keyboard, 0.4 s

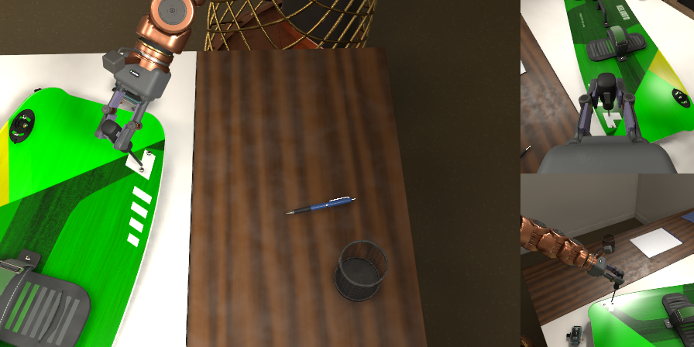R -249 854 512, -48 56 -68, -83 -4 55, 26. Camera 1082, -1 89 46, 100 1 0

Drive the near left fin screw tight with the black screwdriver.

> d1 s1 k1 q17 l2 x25
